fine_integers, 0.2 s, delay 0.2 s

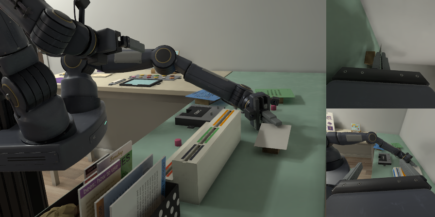R 319 -196 298, 40 86 -31, 92 -36 18, 110. L 739 -115 53, 31 -94 -15, -7 -18 98, 4. Base. Camera 496 -1013 390, -9 95 -29, 99 8 -7
31866,-19577,29830,-17166,-13457,-14121,11000,73913,-11499,5326,17209,1746,3295,363,0,0,0

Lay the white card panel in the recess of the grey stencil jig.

32424,-19201,29479,-17439,-13583,-14179,7000,73859,-11477,6298,17204,1747,3298,43,-3,16,3
